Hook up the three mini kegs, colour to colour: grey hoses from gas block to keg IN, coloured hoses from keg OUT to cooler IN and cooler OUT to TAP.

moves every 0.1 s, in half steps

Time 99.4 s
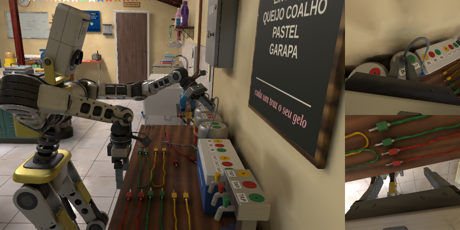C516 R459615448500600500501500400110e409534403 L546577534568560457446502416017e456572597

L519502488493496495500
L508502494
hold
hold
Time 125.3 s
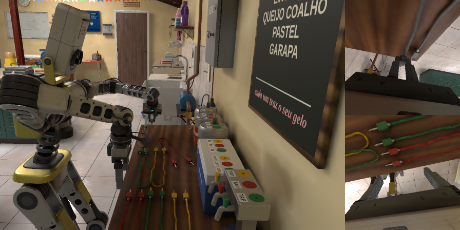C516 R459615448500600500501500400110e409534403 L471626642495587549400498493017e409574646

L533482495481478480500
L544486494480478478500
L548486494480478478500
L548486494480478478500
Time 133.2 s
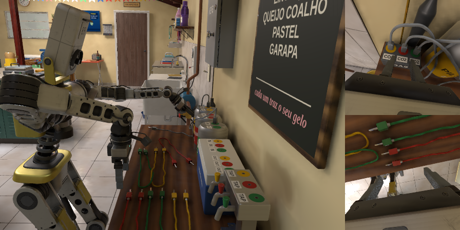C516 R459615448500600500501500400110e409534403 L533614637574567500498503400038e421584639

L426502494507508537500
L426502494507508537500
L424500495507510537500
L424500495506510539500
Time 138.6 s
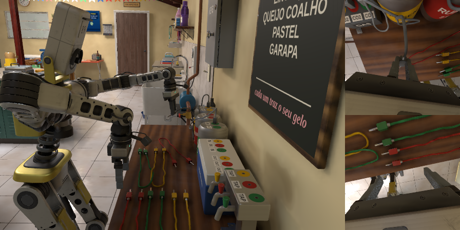C516 R459615448500600500501500400110e410534403 L505601601519598496464503407017e432564634

L565446437488496466500
L565442437487496464500
L565444437487496464500
L565442437485498465500
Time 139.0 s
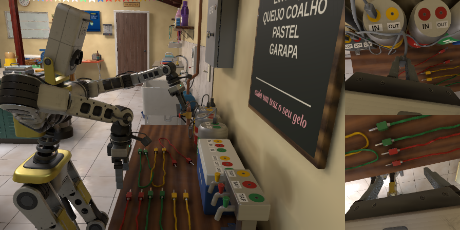C516 R459615448500600500501500400110e409534403 L520588587544589488468503405017e437563629

L566446439485498465500
L569452441487496464500
L574466450488496466500e523498473
L574478459489496468500e521504474
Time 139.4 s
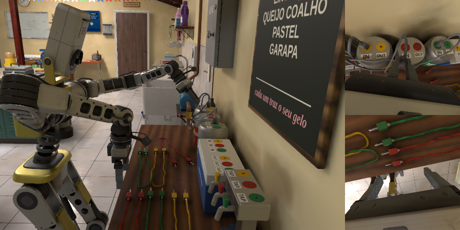C516 R459615448500600500501500400110e409534403 L535578574566573481470502404017e443562622

L567492469489496472500
L560504477491496478500
L543506488494498483500
L525504492496500488500
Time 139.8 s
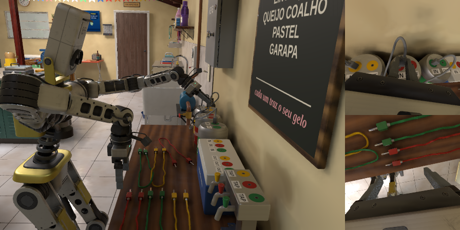C516 R459616448500600500501500400110e409534403 L548577569578559478473500404017e447566617

L510502497
L503500501
L501500502
hold
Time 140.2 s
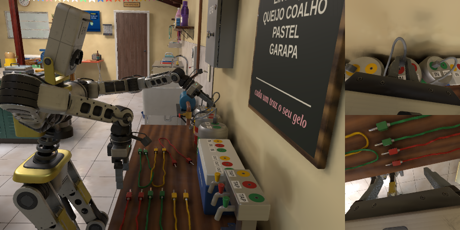C516 R459615448500600500501500400110e409534403 L550578568579557478473500404017e447566617

hold
L497506499499500494500
L496512500496500488500
L496516502
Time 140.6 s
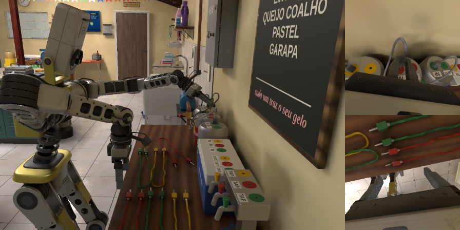C516 R459615448500600500501500400110e409534403 L549579568581554477473500404017e446568619

L500516500498500496500
L500518500
L500516500
L506510499
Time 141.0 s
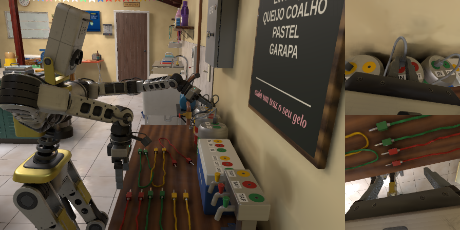C516 R459615448500600500501500400110e409534403 L549582568583551477473500404017e445570620

L510512497
L506518499502500504500
L504524500502500504500
L503530501
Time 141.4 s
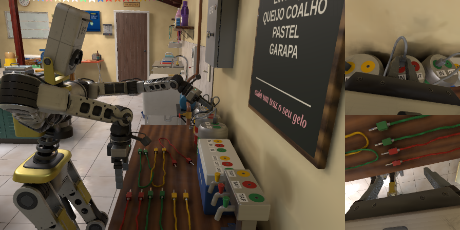C516 R458615448500600500501500400110e409534403 L550584568582553477473500404017e446571619

L501542502501500506500
L503552501
L503560501504498512500
L505568502503498516500
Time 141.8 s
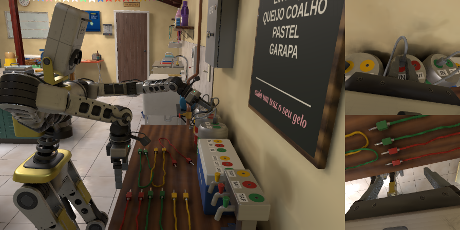C516 R458615448500600500501500400110e410534403 L549585568583551477473500404017e445573619

L505578502504500518500
L505586502505500520500
L505594502e509514487
L505594502504498518500e502512495
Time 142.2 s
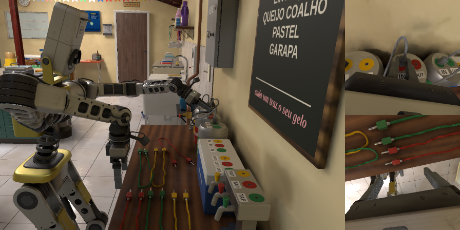C516 R458615448501600500501500400110e410534403 L549588568583551477473500404017e445574619

L504578503502500513500e503516496
L504554503504500512500e499510498
L503532501503500510500
L503512501502500504500
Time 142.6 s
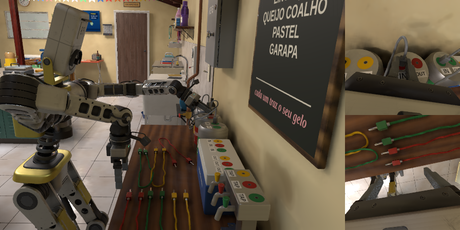C516 R458615448500600500501500400110e409534403 L549589568583550476473499404017e444574620

L502494499502500499500
L502490499
hold
hold
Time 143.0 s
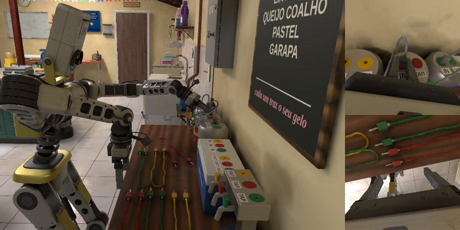C516 R459615448500600500501500400110e409534403 L549589568583550476473499404017e444574621

hold
hold
L500500500500500500500
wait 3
L500500500500500500515
hold
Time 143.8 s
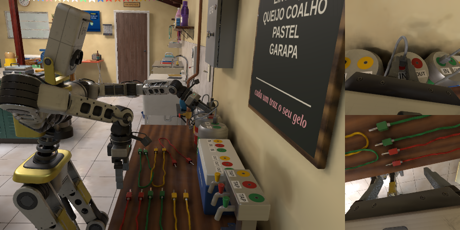C516 R459615448500600500501500400110e409534403 L549589568583550476473499404022e444574621

hold
hold
L496498500
L485488505501500497500
